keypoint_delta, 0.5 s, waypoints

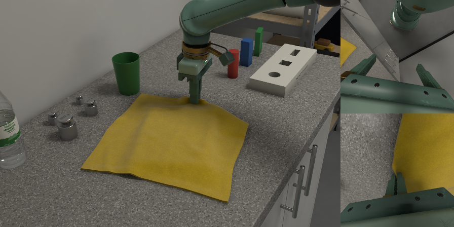R 39 531 890, -3 100 0, -40 -1 -91, 4. L 220 273 290, 0 100 0, 19 0 -98, 110. Camera 1463, -3 54 84, 100 5 0

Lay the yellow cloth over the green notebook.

R500492500510500524489500476 L500500500
